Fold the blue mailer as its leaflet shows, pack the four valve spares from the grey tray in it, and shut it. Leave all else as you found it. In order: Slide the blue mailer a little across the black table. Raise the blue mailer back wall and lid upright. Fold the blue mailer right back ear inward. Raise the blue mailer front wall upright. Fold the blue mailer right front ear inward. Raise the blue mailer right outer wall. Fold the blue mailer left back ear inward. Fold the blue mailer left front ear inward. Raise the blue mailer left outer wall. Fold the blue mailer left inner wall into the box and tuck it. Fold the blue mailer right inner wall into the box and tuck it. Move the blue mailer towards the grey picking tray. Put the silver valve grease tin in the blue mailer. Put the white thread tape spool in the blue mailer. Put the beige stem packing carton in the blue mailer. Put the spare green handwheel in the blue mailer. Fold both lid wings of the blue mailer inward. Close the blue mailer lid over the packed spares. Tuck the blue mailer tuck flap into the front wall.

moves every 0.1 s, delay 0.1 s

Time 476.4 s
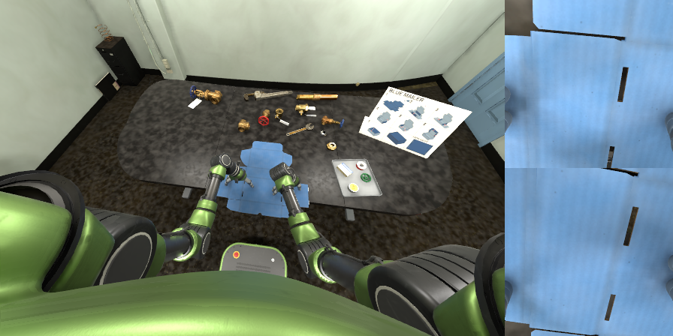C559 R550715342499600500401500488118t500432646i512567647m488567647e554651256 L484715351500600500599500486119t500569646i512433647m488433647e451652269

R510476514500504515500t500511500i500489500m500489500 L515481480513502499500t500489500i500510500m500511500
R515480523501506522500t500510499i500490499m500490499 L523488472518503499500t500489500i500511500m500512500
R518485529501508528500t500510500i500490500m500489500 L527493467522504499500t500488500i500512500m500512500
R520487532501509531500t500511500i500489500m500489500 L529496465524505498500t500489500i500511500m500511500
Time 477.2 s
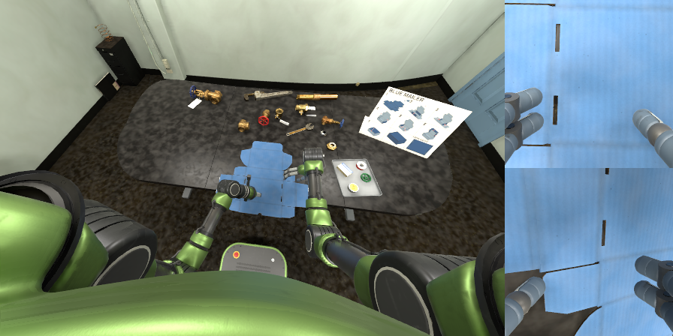C559 R558706358450587505413450501069t500458646i512544647m488543647e560648268 L498710335503592539598505480069t500542646i512456647m488457647e443652241

R521489534502510532500t500494500i500503500m500504500 L525502467524504498500t500506500i500496500m500495500
R521490534502510532500 L518507473519504498500t500505500
R519491532502509530500 L512511479513503498500
R514497524501507522500 L506516486
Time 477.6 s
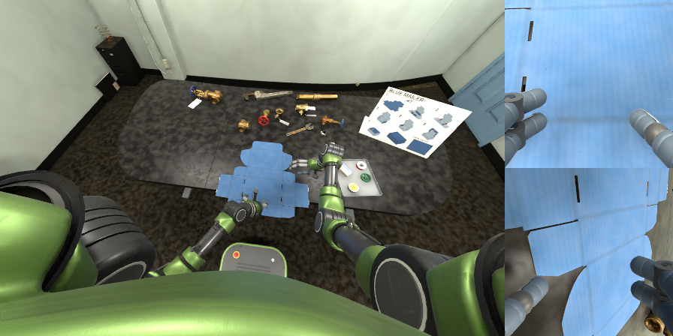C559 R565702371422560514440420509073t500454646i512545647m488545647e572641283 L506712326507579561597509477074t500546646i512455647m488455647e429648232

R508504514 L503518491504500499500
R502511507 L501520496
R497513504 L500518499
R488512503 L499514500t500501500
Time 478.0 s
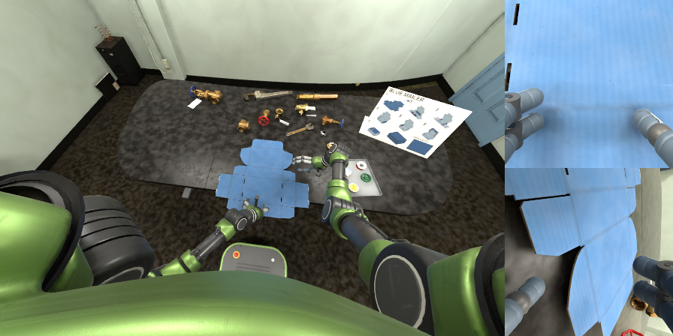C559 R566704375416551517450414511075t500453646i512545647m488546647e576637289 L507718324508577564597509478075t500546645i512454647m488454647e428648233

R477508504
R467505505 Lt500501500
R459502505
R455500505
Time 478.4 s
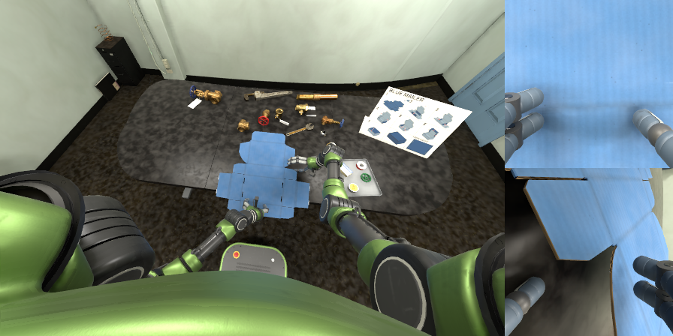C559 R558707377416552517449414511075t500453646i512545647m488546647e572637289 L507719324508577564597509478076t500547645i512454647m488454647e429648233

R453499505 Lt500501500
R453499505
R456499505 L500499499
R468499503 L500489498
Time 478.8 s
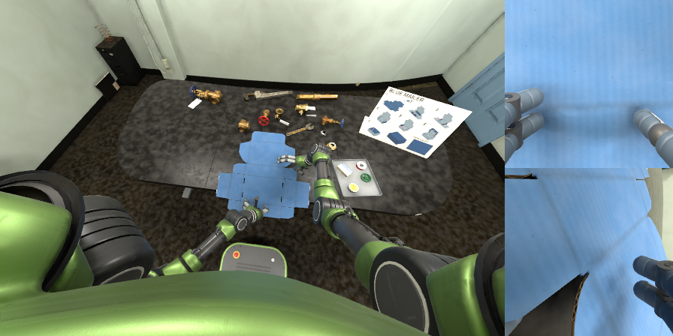C559 R545707378416552517449415511075t500453646i512545647m488546647e568638289 L507719324508577564597509478076t500547645i512454647m488454647e429648233

R482499502 L500479499501500500500
L501474507504500500500
L503475520508500499500
R499499499 L506481539514500498500
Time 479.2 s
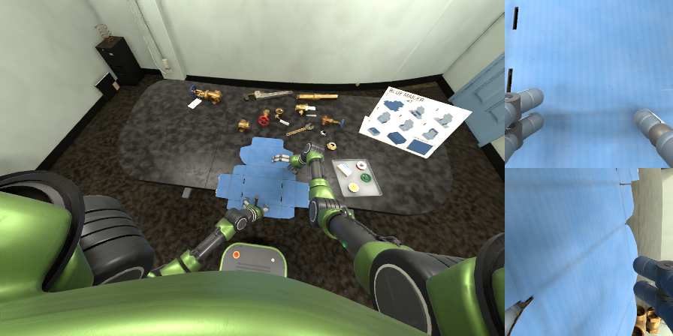C559 R539707379416552517449415511075t500453646i512545647m488546647e565638289 L507714325508575565597509478077t500548645i512454647m488454647e428648232

L508488554519500497500
L508498557519500497500
L506507549517500498500
L503517533
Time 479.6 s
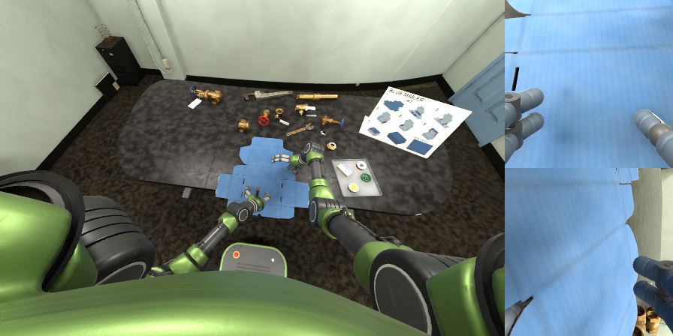C559 R538707379416552517449414511075t500453646i512545647m488546647e565638289 L510711343511560579597510479077t500548645i512454647m488454647e436650237

R500499499 L501524519
Rt500499500 L500520508503499500500
Lt500499500
Rt500501500
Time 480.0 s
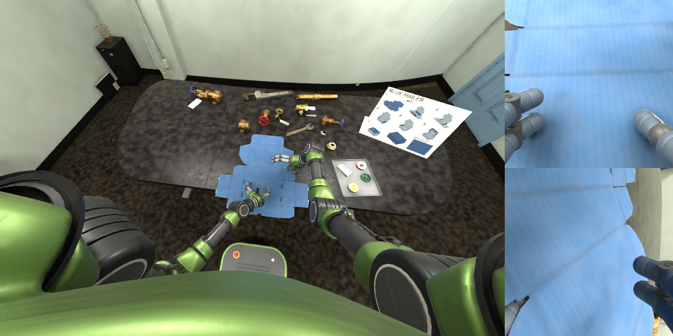C559 R539707379416551517450414511077t500451645i512545647m488546647e565639289 L511715348511556582597510480076t500547645i512454647m488454647e439651241

hold
Rt500503500 Lt500500501
hold
R500498498502499499500t500504500 Lm500501500
R500494493509494498500
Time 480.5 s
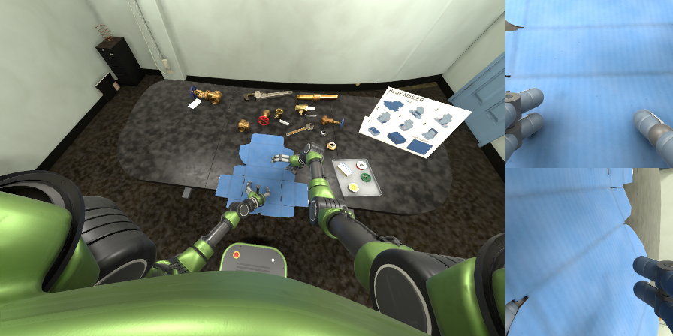C559 R538707380416551517450414510077t500451645i512545647m488546647e565638290 L511715348512555583597510480076t500547645i512454647m488453647e439651241

R500490486518489496500t500504500
R500486480525485495500
R500485477529483496500
R501485475531483497500t500503500 Lt500501501
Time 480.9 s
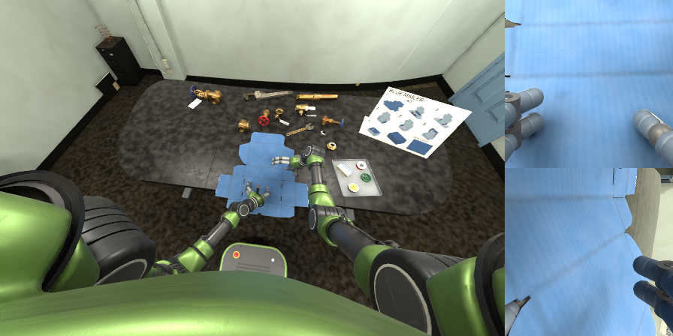C559 R538704375415550517447416488076t500452645i512545647m488546647e564645278 L511715348512555583597510480076t500547645i512454647m488454647e439651241

R502486474532484499500
R503487473532484501500
R503488472532485502500t500504500
R503490470533486503500
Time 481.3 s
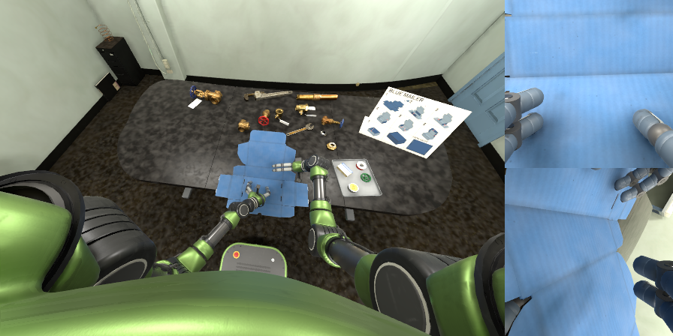C559 R539700368412545518453427450076t500452645i512545647m488546647e563650264 L511715348512555583597509480076t500547646i512454647m488454647e439651241

R503492468533487503500
R502494465530489505500
R501496462525492506500 Lm500502500
R499498458517495507500
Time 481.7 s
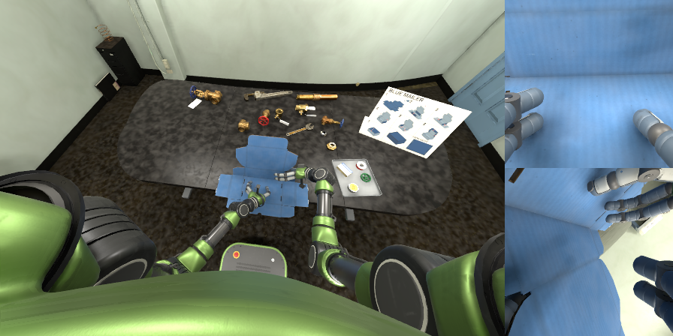C559 R539697358408535518465448422076t500452645i512545647m488546647e561652251 L511715349512555583598509480076t500547646i512454647m488454647e439652242

R497501456509498506500
R496506456504499505500
R495511459
R496510470
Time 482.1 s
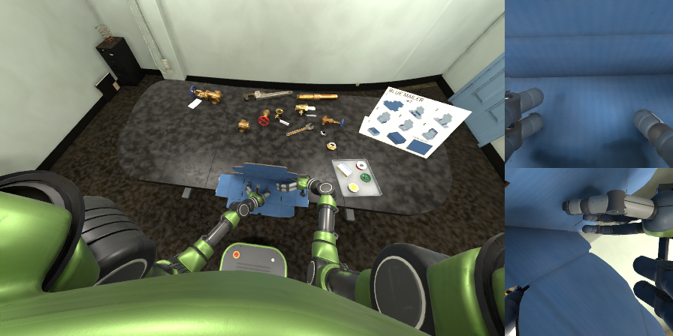C559 R539697345406527520470456416076t500452645i512545647m488546647e558653239 L511715349512555583598509480076t500547646i512454647m488454647e439652242

R497506485
R500498508t500505501 Lt500501500
R503493528498499499500
R506494542497499495500t500506501
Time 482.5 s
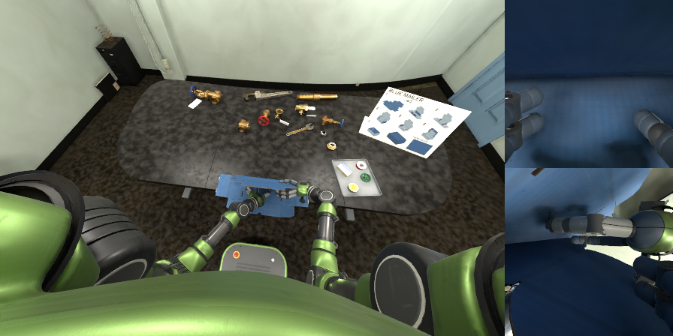C559 R538698342405526520470456415076t500453646i512545647m488546647e558653239 L511715349512555583598509480076t500547646i512454647m488454647e439652242

R508499546497499490500 Lm500501500
R517508536496498483500t500501500
R526516521494496477500
R533522506493496472500t500499499
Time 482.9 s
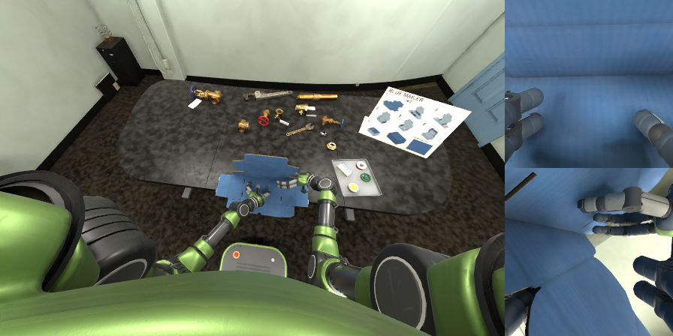C559 R542699354409538517467457416072t500457646i512545647m488546647e562652251 L511715349511555583598509480076t500548645i512454647m488454646e439652242

R535523495493497470500t500499499 L498508499499500502500
R526515483494499476500t500498499
R513505474496500484500
R498498468498500491500t500499500 Lt500500501
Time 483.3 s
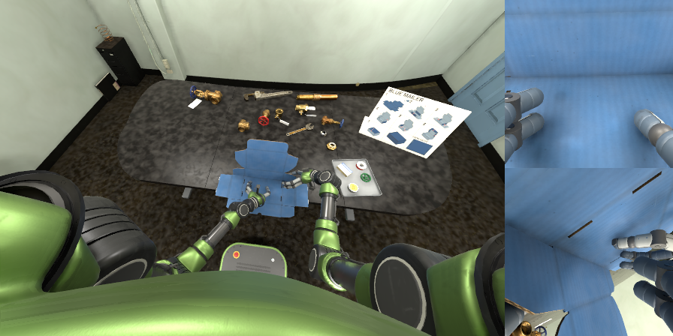C559 R552706352423563510458462418074t500454645i512545647m488546647e561652250 L511715349512555583598509480077t500548645i512454647m488454646e439652242

R485494467
R474493473
R466494481
R463495495
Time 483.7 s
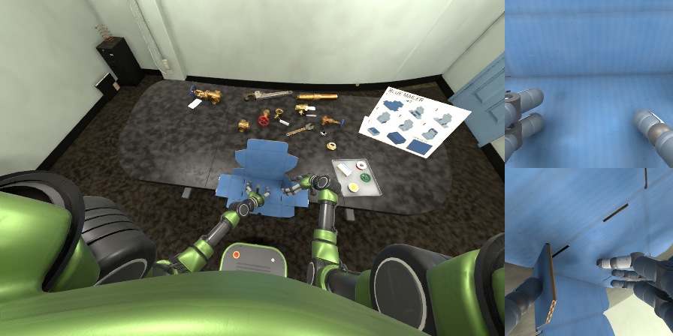C559 R547704343427567510455464418076t500452645i512545647m488546647e558653239 L511715349512555583598509480076t500547646i512454647m488454646e439652242

R463496507 Lt500500499m500501501
R467498520
R472501527t500502500
R481502523 Lm500500501
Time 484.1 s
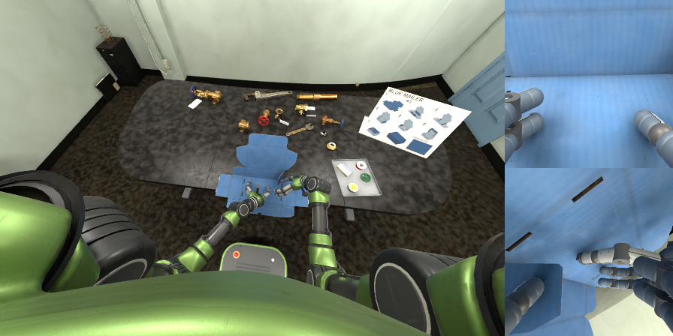C559 R537703344427567510455463418076t500453645i512545647m488546647e558653240 L511715349511555583598510480077t500548645i512454647m488454647e439652242

Lt500499501
hold
R499500502
Rt500499500
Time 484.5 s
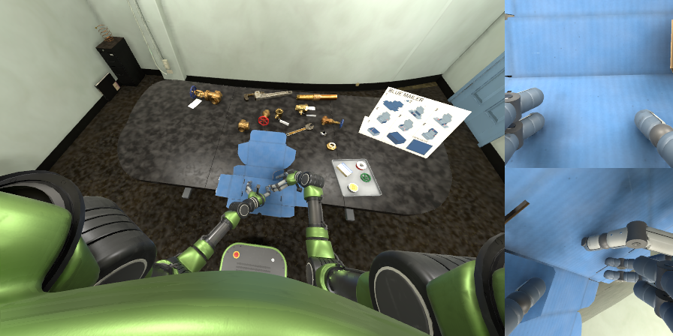C559 R533704350427567510456463418074t500454645i512545647m488546647e559653244 L511715349511555583598510481077t500548645i512454647m488454647e439652242

hold
Lt500499501
Lm500499500
R500501501 Lt500498501
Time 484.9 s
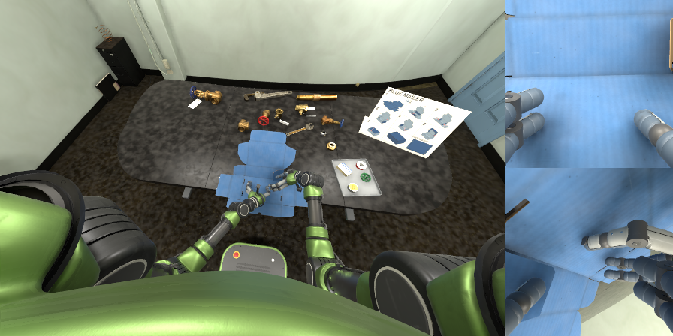C559 R533704350426567510456463418074t500454645i512545647m488546647e559653245 L511715349511555583598510480076t500548645i512454647m488454647e439652242

R500501502t500498501
hold
R500501502
Rt500499500 Lm500500499
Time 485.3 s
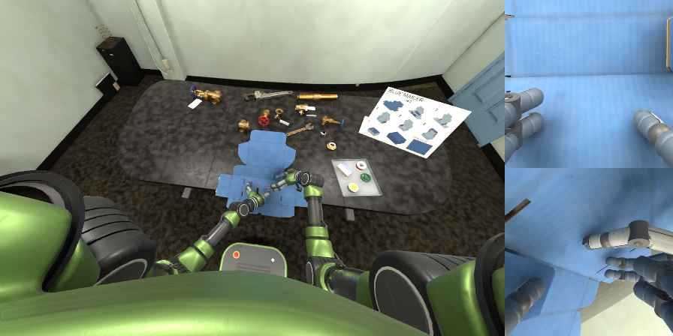C559 R533704350426567510456463418076t500453646i512545647m488546647e559653245 L511715349512555583598510480076t500547646i512454647m488454647e439652242

hold
Rt500499499 Lt500499500
hold
R503500497
